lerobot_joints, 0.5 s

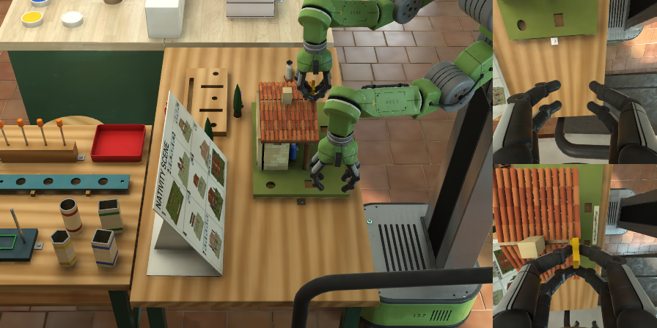R joints -35 -6 75 41 123 146 -23, 438 61 241, -5 0 -100, -100 0 5, 2, tips 18 -8 145, 18 10 146, -18 5 145, -18 -5 145. L joints 26 -33 83 57 51 -136 20, 407 355 196, 0 -1 -100, -100 9 0, 42, tips 19 29 147, 18 -29 146, -18 -29 146, -18 28 146. Torso joints 831. Base. Camera 636 1458 1383, -1 -70 -71, -100 1 1
{"right_j1.pos": -35.0, "right_j2.pos": -6.5, "right_j3.pos": 75.4, "right_j4.pos": 40.9, "right_j5.pos": 122.9, "right_j6.pos": 146.2, "right_j7.pos": -23.3, "right_grip.pos": 2, "right_thumb_x.pos": 18.5, "right_thumb_y.pos": -7.9, "right_thumb_z.pos": 145.2, "right_index_x.pos": 18.4, "right_index_y.pos": 10.1, "right_index_z.pos": 145.7, "right_middle_x.pos": -18.4, "right_middle_y.pos": 4.9, "right_middle_z.pos": 145.0, "right_ring_x.pos": -18.4, "right_ring_y.pos": -4.9, "right_ring_z.pos": 144.8, "left_j1.pos": 25.8, "left_j2.pos": -33.0, "left_j3.pos": 82.9, "left_j4.pos": 56.6, "left_j5.pos": 51.2, "left_j6.pos": -135.9, "left_j7.pos": 20.0, "left_grip.pos": 33, "left_thumb_x.pos": 18.5, "left_thumb_y.pos": 28.7, "left_thumb_z.pos": 147.0, "left_index_x.pos": 18.4, "left_index_y.pos": -29.3, "left_index_z.pos": 146.4, "left_middle_x.pos": -18.4, "left_middle_y.pos": -29.0, "left_middle_z.pos": 146.3, "left_ring_x.pos": -18.4, "left_ring_y.pos": 28.5, "left_ring_z.pos": 146.2, "t1.pos": 830.8, "forward.pos": 0.0, "left.pos": 0.0, "turn_left.pos": 0.0}

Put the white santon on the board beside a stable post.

{"right_j1.pos": -34.8, "right_j2.pos": -6.4, "right_j3.pos": 73.6, "right_j4.pos": 41.9, "right_j5.pos": 124.2, "right_j6.pos": 144.9, "right_j7.pos": -22.4, "right_grip.pos": 0, "right_thumb_x.pos": 18.5, "right_thumb_y.pos": 2.1, "right_thumb_z.pos": 141.2, "right_index_x.pos": 18.4, "right_index_y.pos": -5.7, "right_index_z.pos": 138.4, "right_middle_x.pos": -18.4, "right_middle_y.pos": -10.1, "right_middle_z.pos": 138.0, "right_ring_x.pos": -18.4, "right_ring_y.pos": 10.1, "right_ring_z.pos": 137.7, "left_j1.pos": 25.7, "left_j2.pos": -32.6, "left_j3.pos": 82.9, "left_j4.pos": 56.2, "left_j5.pos": 51.3, "left_j6.pos": -136.0, "left_j7.pos": 20.1, "left_grip.pos": 33, "left_thumb_x.pos": 18.5, "left_thumb_y.pos": 29.5, "left_thumb_z.pos": 147.0, "left_index_x.pos": 18.4, "left_index_y.pos": -29.4, "left_index_z.pos": 146.3, "left_middle_x.pos": -18.4, "left_middle_y.pos": -29.1, "left_middle_z.pos": 146.3, "left_ring_x.pos": -18.4, "left_ring_y.pos": 28.3, "left_ring_z.pos": 146.3, "t1.pos": 830.0, "forward.pos": 0.0, "left.pos": 0.0, "turn_left.pos": 0.0}
